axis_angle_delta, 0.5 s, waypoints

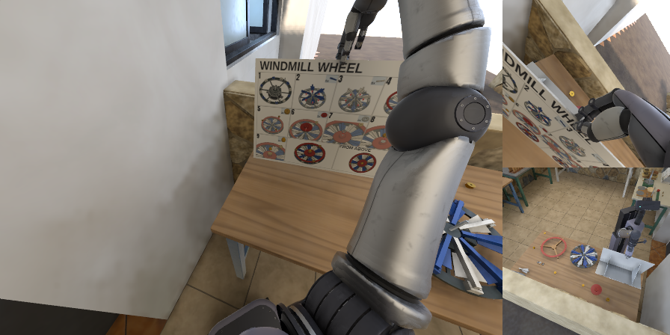R 435 -424 434, -19 18 -97, 69 -68 -26, 0, tips 13 34 104, 21 44 105, 6 44 104, -9 37 47. Base. Head -26 46. Camera 123 -39 538, 63 -30 -72, -43 -90 0

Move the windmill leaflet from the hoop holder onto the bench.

position: -1.2 0.3 -9.8; rotation: -0.16 0.11 -0.98 0.9; thumb: 0.5 3.1 -1.8; index: -0.6 -1.6 -0.9; middle: -0.2 -1.6 -1.0; ring: 0.0 0.0 0.0
head: 0.1 0.0
